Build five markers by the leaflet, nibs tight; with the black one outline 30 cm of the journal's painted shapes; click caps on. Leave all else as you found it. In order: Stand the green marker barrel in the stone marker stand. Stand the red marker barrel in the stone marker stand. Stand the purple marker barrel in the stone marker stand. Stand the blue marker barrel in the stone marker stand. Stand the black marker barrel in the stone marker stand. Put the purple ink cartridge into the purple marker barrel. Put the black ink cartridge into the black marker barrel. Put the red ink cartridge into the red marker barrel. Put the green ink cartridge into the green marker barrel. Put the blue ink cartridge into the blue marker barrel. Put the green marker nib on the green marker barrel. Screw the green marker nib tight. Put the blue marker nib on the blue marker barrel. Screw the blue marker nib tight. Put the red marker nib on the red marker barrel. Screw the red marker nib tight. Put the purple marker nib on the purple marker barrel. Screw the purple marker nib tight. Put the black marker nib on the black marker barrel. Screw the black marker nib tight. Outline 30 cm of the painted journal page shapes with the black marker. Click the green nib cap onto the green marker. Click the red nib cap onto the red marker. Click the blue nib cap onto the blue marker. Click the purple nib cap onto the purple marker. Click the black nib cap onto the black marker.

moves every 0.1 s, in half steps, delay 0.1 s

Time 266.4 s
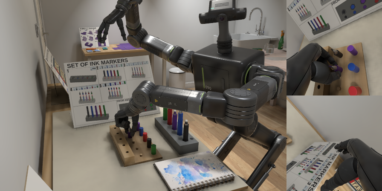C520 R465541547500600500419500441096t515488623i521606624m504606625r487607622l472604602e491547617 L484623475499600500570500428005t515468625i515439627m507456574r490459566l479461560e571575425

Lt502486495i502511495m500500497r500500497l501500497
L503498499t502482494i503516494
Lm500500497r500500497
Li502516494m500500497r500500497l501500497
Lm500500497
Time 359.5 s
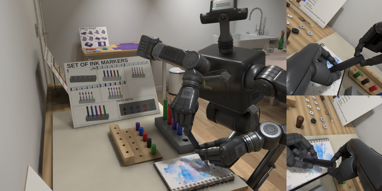C520 R535599433500600500455500411005t515532624i516560625m507545563r490542556l478542551e505547523 L545614427415530543545500589005t516467624i517439626m507454563r490457556l478458550e674592426

R492498518 L491498520
R492498518 L490498518
R490498518 L488498518
R492498518 L489498519
R493498517 L492496518
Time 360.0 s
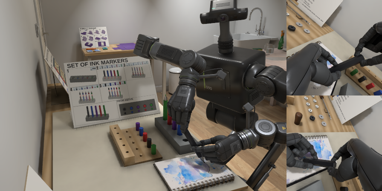C520 R533599437500600500455500411005t515532624i516560625m507545563r490542556l478542551e502547526 L542614432415530543545500589005t516467624i517440626m507454563r490457556l478458550e672595425

R498498517 L497496519
R499498518 L499496518
R496500516 L496498516
R491500513 L491498513
R487498511 L484498512
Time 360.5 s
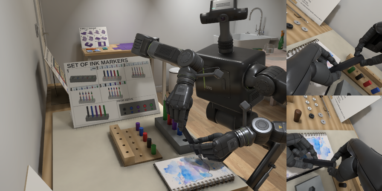C520 R531599440500600500455500411005t515532624i516560625m507545563r490542556l478542551e499546530 L541614435415530543545500589005t516467624i517440626m507454563r490457556l478458550e670598425

R487498511 L483498511
R484498507 L482498508
R484500505 L482498504
R483500502 L480498503
R483498502 L480498503
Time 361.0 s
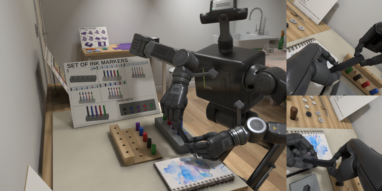C520 R527599442500600500455500411005t515532624i516560625m507545563r490542556l478542551e497546532 L537614437415530543545500589005t516468624i517440626m507454562r490457556l478458550e666603424

R485498503 L483498502
R487498502 L486498504
R491500509 L491498509
R494498515 L492498514
R494498515 L491498516
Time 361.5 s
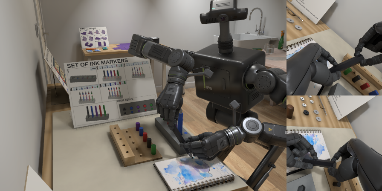C520 R524599442500600500455500411005t515532624i516560625m507545563r490542556l478542551e496547534 L533614437415530543545500589005t516468624i517440626m507454562r490457556l478458550e662607423

R492498511 L488496514
R485498506 L484498507
R483500502 L483498502
R483500502t503514496r500501500 L481498501
R485498503 L482498504
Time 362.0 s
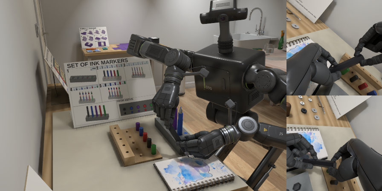C520 R520599444500600500455500411005t515532624i516560625m507545563r490542556l478542551e494547536 L530614439415530543545500589005t516468624i517440626m507454562r490457556l478458550e658611423

R488498505 L485498506
R491498504 L488498505
hold
hold
hold
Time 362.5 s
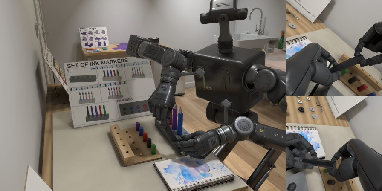C520 R518599444500600500455500411005t515532624i516560625m507545563r490543556l478542551e493548537 L527614439415530543545500589005t516468624i517440626m507454562r490457556l478458550e654614423

R499498502 L496498503
R496498500 L493498501
R490498497 L488498498
R488498498 L486498497
R486498497 L484498496
R485498494 L482498495
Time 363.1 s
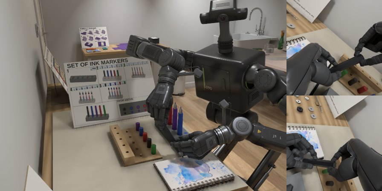C520 R515599443500600500455500411005t515532624i516560625m507545563r490543556l478542551e492548538 L525614438415530543545500589005t516468624i517440626m507454562r490457556l478458550e652615423

R486498492 L483498493e485500494
R490498490 L487498491e489496494
R495500488 L493498487e497494494
R501500487 L498498487e502494496
R505500487 L502498488e506490497
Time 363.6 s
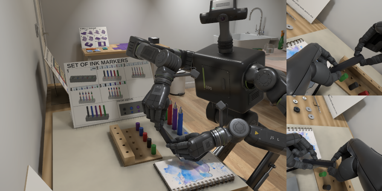C520 R512599440500600500455500411005t515532624i516560625m507545563r490543556l478542551e493549536 L522614435415530543545500589005t517468624i517441626m507454562r490457556l478458550e649615422

R510498490 L507496488
R515500494 L511498492
R516500495 L514498496
R511498492 L510498494
R507498488 L505498487
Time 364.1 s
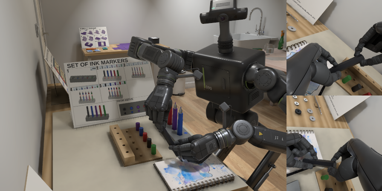C520 R515599438500600500455500411005t515532624i516560625m507545563r490543556l478542551e495549534 L524614433415530543545500589005t516468624i517441626m507454562r490457556l478458550e652612421

R504500484 L502498483
R504500484 L501498485
R502498488 L500498488
R500498491 L497498489
R495498497 L493498496
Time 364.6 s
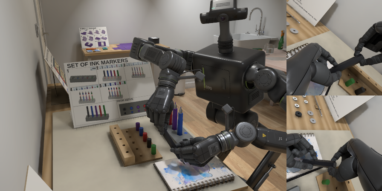C520 R515599434500600500455500411005t515532624i516560625m507545563r490543556l478542551e497550530 L525614429415530543545500589006t517468624i517441626m507454562r490457556l478458550e654609421

R492498502 L489498503
R492498510 L490498510
R497498514 L494498515
R502498517 L499498518
R504496518 L500496521
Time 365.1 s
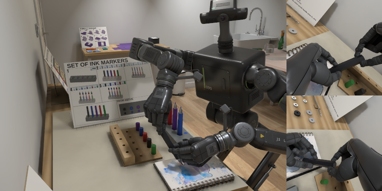C520 R514599435500600500455500411005t515532624i516560625m507545563r490543556l478542551e496550531 L524614429415530543545500589006t516468624i517441626m507454562r490457556l478458550e652611420

R501498519 L499498522
R498498517 L496498523t503487497
R492498514 L493498517
R489498508 L489498512
R487498502 L486498504
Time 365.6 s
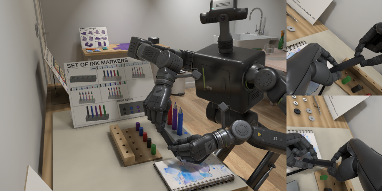C520 R513599438500600500455500411005t515532624i516560625m507545563r490543556l478542551e494550534 L523614433415530543545500589006t517468624i517441626m507454562r490457556l478458550e651613421

R490498497 L488498498
R496498491 L492496493
R501498489 L499496490
R503500490 L501498489
R504500493 L502498492
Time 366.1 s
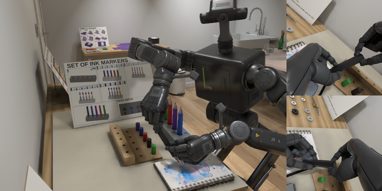C520 R511599436500600500455500411005t515532624i516560625m507545563r490543556l478542551e495550533 L521614431415530543545500589006t517469625i517441626m507454562r490457556l478458550e649614421

L500498496
R503500499
hold
hold
Lt501486495i501513495
R502498501 L500498500
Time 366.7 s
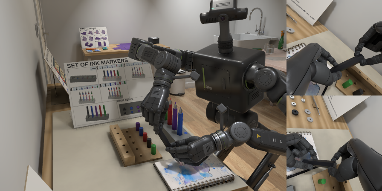C520 R511599435500600500455500411005t515532624i516560625m507545563r490543556l478542551e495551532 L521614430415530543545500589006t517469625i517441626m507454562r490457556l478458550e650613421

R503498499 L501498498
R500498496 L498498495
R498500495 L496498495
R495500502 L493498501
R492498510 L492498510
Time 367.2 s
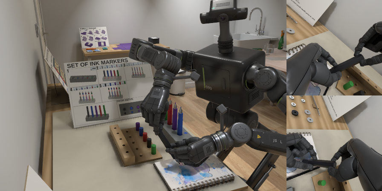C520 R511599434500600500455500411005t515532624i516560625m507545563r490543556l478542551e496551531 L521614429415530543545500589006t517470624i516442625m507455562r490457556l478458550e650612420

R491498516 L490496518e488508498
R492496518 L489496519
R491496516 L489496517
R487496511 L486498513
R484498509 L483498511
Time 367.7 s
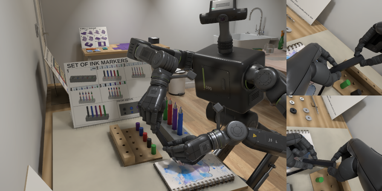C520 R509599436500600500455500411005t515532624i516560625m507545563r490543556l478542551e494551534 L518614431415530543545500589006t516469624i516441625m507455562r490457556l478458550e647614420

R484500509 L482498508
R485498506 L484498505
R488498498 L488498498
R489498492 L488498493
R491498488 L488498489
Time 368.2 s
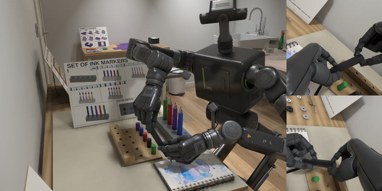C520 R505599437500600500455500411005t515532624i516560625m507545563r490543556l478542551e493551535 L515614432415530543545500589006t516469624i516441625m507455562r490457556l478458550e642617420

R491498488 L489498487
R488498489 L488498489
R487500491 L487498491
R489498492 L487498491
R494498490 L491496488
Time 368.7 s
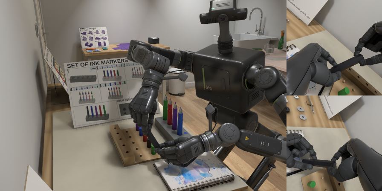C520 R502599433500600500455500411005t515532624i516560625m507545563r490543556l478542551e494553533 L512614428415530543545500589006t516469624i516441625m507455562r490457556l478458550e640617420

R498498487 L493496487t501487496
R495498488 L493498487
R491498491 L490498490
R488498493 L486498492
R488498493 L485498494
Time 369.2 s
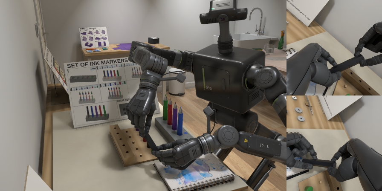C520 R500599430500600500455500411005t515532624i516560625m507545563r490543556l478542551e495554530 L509614425415530543545500589006t516469624i516441625m507455562r490457556l478458550e638616419

R490498492 L488498493
R496498491 L494498490
R501498487 L501498487
R503498486 L503498486e506486494
R506498485 L503498486t501485496i502512496e507484492
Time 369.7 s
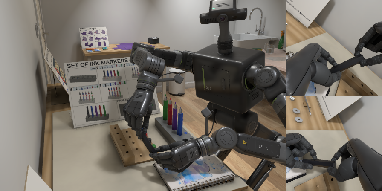C520 R498599427500600500455500411005t515532624i516560625m507545563r490543556l478542551e497555528 L508614422415530543545500589006t516469624i516441625m507455562r490457556l478458550e636615418

R507498488 L504498484
R508498489 L507498488
R514498492 L511498492t500486496
R515498497 L514498496
R514498499 L514498499
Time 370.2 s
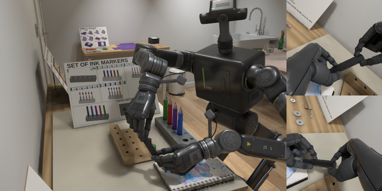C520 R500599423500600500455500411005t515532624i516560625m507545563r490543556l478542551e500555524 L510614418415530543545500589006t516469624i516441625m507455562r490457556l478458550e638612417

R509498500
hold
R501498503
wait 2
R501494503 L501494503
R501490503 L501490503
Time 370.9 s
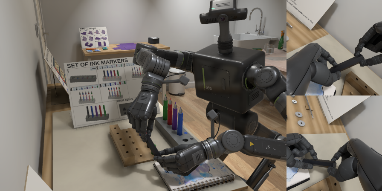C520 R501599423500600500455500411005t515532624i516560625m507545563r490543556l478542551e501555524 L511614418415530543545500589006t516469624i516441625m507455562r490457556l478458550e640611417

R501488503 L501488503
R501488503t503511497i502490497 L501488503
Rt501504499i501497499 L501490503
R501494503t500499500i500501500
Ri499501500
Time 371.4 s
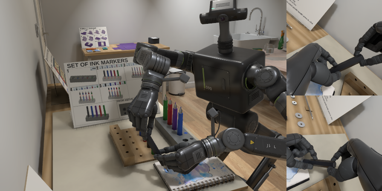C520 R502597423500600500455500411006t516532624i516561625m507545563r490543556l478542551e501554524 L511612418415530543545500589006t515469624i516441625m507455562r490457556l478458550e640610416

Rt500498500i499501500
Rt500498500i500502500
Rt500494500i500507500m500500502r500499501l500499501
Rm500500504r500500503
Rm500499504r500499504l500499504
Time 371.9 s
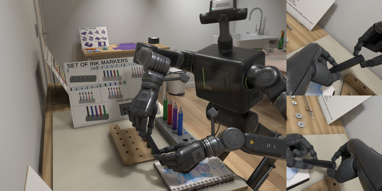C520 R502597423500600500455500411013t515527624i516565626m507545564r490542557l478542551e501554524 L511612418415530543545500589006t515469624i516441625m507455562r490457556l478458550e640610416

Rt500499500m500499507r500498507l501497505
Rm500500504l501498506
Rm499501504r500499504l501499504
Rm499500502r500500502l500501503e504492500
Rm500500502r500500502l501500502e509478500
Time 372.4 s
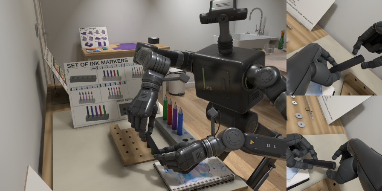C520 R502597423500600500455500411017t515525624i515569626m506544571r490540564l478539558e501554524 L511612418415530543545500589006t515469624i516441625m507455562r490457556l478458550e640610416

Rm500500502e512470502
Rm500500502e515468501
hold
hold
Rm500500501
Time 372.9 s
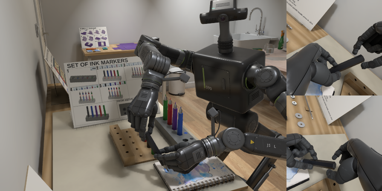C520 R502597423500600500455500411017t515525624i515569626m506544574r490540566l479539560e503547524 L511612418415530543545500589006t515469624i516441625m507455562r490457556l478458550e640610416

hold
hold
R501494503
R501484503
R500468504e499508497 L501494503
R496448511e493512501 L501486503497502501500
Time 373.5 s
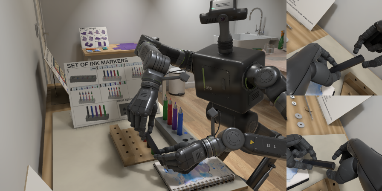C520 R501595423500600500455500411017t515525624i515569626m506544574r490540566l479539560e504547524 L511612418415530543545500589006t515469624i516441625m507455562r490457556l478458550e640610416

R484436521e492500507 L500476504496502500500
R464432540e483482527 L502474505488504498500
R449430559e470474550 L502476508480508496500
R439436574 L504482509472512494500
R435442576 L504482509467514493500
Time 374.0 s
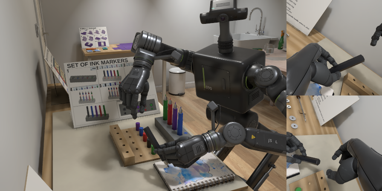C520 R494579431500600500455500411017t515525624i515569626m506544574r490540566l479539560e499545530 L511607419417536543549508587006t515469624i516441625m507455562r490457556l478458550e640606415

R432444579 L506482510465516492500
R432446579 L507482513465518492500t502486496i502513495
R432448579 L507484516465518492500
R432450579500502500500 L507484516465520492500
R432452579 L507486516467520493500
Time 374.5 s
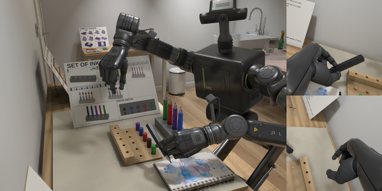C520 R476566450500600500455500411017t515525624i515569626m506544574r490540566l479539560e491541547 L513605421427554541562529573006t515468624i516441625m507455562r490457556l478458550e641597412

R435456576500500500500 L508486514467522493500
R443462567 L509486516467524493500
R454468555 L509486516469524494500
R466476541 L509488516469526494500
R480484528 L509488516471526495500
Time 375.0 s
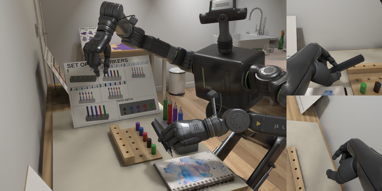C520 R461557467500600500454500411017t515525624i515569626m506544574r490540566l479539560e487540559 L515602425438569537576542549006t515468624i516441625m507455562r490457556l478458550e642588410

R490490515 L508488518471528495500
L508488518471528495500
L508488518471530498500
L508490518473530499500
L510490519473532499500
